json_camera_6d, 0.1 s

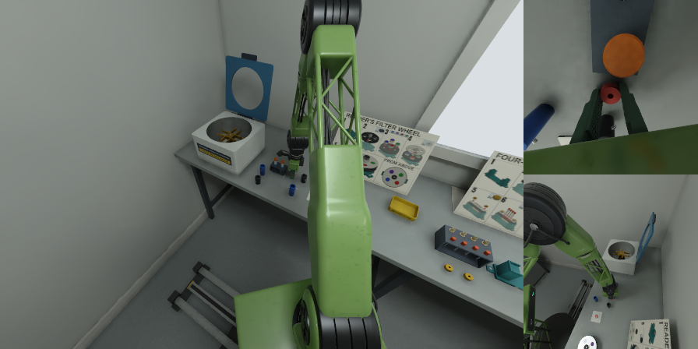R 163 8 1089, 0 69 72, 20 -70 68, 28. Base. Head -12 46. Camera 794, 0 -69 -72
{"arm": {"position": [0.163, 0.008, 1.089], "rotation": [-0.979, -0.147, 0.142, 0.205, -0.704, 0.680], "gripper": 0.028}, "base": [0.000, 0.000, 0.000], "head": [-0.209, 0.804]}

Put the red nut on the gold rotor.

{"arm": {"position": [0.163, 0.003, 1.085], "rotation": [-0.980, -0.144, 0.140, 0.201, -0.705, 0.681], "gripper": 0.019}, "base": [0.000, 0.000, 0.000], "head": [-0.206, 0.802]}
